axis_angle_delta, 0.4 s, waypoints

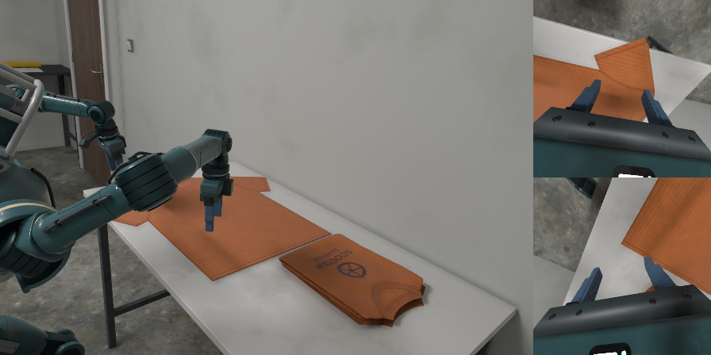R 476 -257 994, 0 0 -100, 74 67 0, 75. L 415 226 977, 18 0 -98, 1 100 0, 72. Base. Camera -58 -1034 1491, 63 69 -37, 76 -65 8

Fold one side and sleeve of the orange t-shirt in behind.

right position: 1.5 0.4 -4.3; rotation: -0.01 0.01 -1.00 14.4; gripper: 6.5
left position: -0.8 2.0 -4.0; rotation: 0.00 -1.00 0.01 3.1; gripper: 6.3
